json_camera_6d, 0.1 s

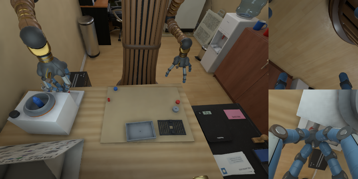R -400 -18 705, -1 66 75, -90 -33 28, 29, tips 0 -24 178, 20 0 177, 8 24 178, -20 4 176. L 394 -150 1120, 7 64 76, -97 21 -9, 195, tips 0 110 179, 110 0 179, 0 -110 179, -110 0 179. Base. Camera 1492, 4 -65 -76
{"right": {"position": [-0.400, -0.018, 0.705], "rotation": [-0.431, 0.672, -0.602, -0.902, -0.329, 0.278], "gripper": 0.029, "thumb": [0.000, -0.024, 0.178], "index": [0.020, 0.000, 0.177], "middle": [0.008, 0.024, 0.178], "ring": [-0.020, 0.004, 0.176]}, "left": {"position": [0.394, -0.150, 1.120], "rotation": [0.217, 0.736, -0.641, -0.974, 0.210, -0.089], "gripper": 0.195, "thumb": [0.000, 0.110, 0.179], "index": [0.110, 0.000, 0.179], "middle": [0.000, -0.110, 0.179], "ring": [-0.110, 0.000, 0.179]}, "base": [0.000, 0.000, 0.000]}

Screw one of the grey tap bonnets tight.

{"right": {"position": [-0.398, -0.019, 0.706], "rotation": [-0.433, 0.673, -0.599, -0.901, -0.332, 0.278], "gripper": 0.038, "thumb": [0.000, -0.028, 0.179], "index": [0.028, 0.000, 0.179], "middle": [-0.002, 0.030, 0.179], "ring": [-0.031, -0.001, 0.180]}, "left": {"position": [0.394, -0.150, 1.121], "rotation": [0.217, 0.736, -0.642, -0.974, 0.210, -0.089], "gripper": 0.195, "thumb": [0.000, 0.110, 0.179], "index": [0.110, 0.000, 0.179], "middle": [0.000, -0.110, 0.179], "ring": [-0.110, 0.000, 0.179]}, "base": [0.000, 0.000, 0.000]}
